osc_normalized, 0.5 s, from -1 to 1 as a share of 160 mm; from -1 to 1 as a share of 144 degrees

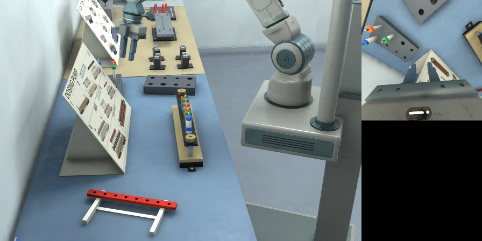R 639 45 188, 12 20 -97, -96 29 -6, 30. Base. Camera -135 1564 844, 31 -82 -48, -94 -35 -1

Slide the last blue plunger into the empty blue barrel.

[0.667, -0.371, -0.039, 0.036, -0.006, -0.105, 0.46, 0.000, 0.000, 0.000]
